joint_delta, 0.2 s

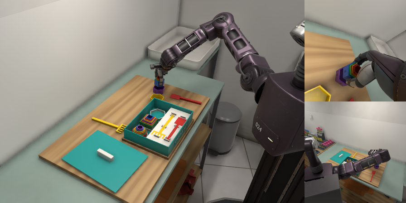R joints 17 111 -49 106 -118 66 -66, 289 -584 87, 0 1 -100, -5 -100 -1, 41, tips 13 12 104, 20 66 105, 5 66 105, -9 36 47, -18 35 43. Torso joints 604. Base. Camera 675 499 773, -25 -77 -58, -96 28 5

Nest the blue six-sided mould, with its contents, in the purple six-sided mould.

R499497504499499503500485t501512498i499493499m500493498r500500500l500500500 B500500500
